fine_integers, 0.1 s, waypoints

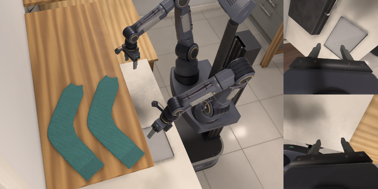R 407 -214 173, 0 1 -100, 35 -94 -1, 69. L 421 251 164, 40 1 -92, -82 -45 -36, 67. Base. Camera 724 866 1466, -20 -54 -82, -95 30 3
40661,-21438,17265,-30853,-5497,-38,6856,42057,25132,16420,-24511,15053,-5088,6663,0,0,0

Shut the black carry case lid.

40599,-21553,17209,-30847,-5637,-29,6856,41405,26388,17020,-25371,14716,-4531,6963,1,-33,-1
